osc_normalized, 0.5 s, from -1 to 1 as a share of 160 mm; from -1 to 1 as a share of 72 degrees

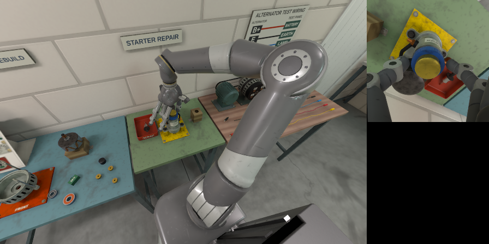R 500 -60 175, 0 0 -100, -41 91 0, 65, tips 0 -45 175, 30 120 162, 0 43 178, -30 124 157. Camera 9 122 721, 58 -29 -76, -45 -89 0

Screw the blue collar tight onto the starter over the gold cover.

[0.003, -0.001, 0.002, 0.005, -0.002, 0.610, 0.13, 0.000, 0.000, 0.000, 0.000, 0.000, 0.000, 0.000, 0.000, 0.000, 0.000, 0.000, 0.000]
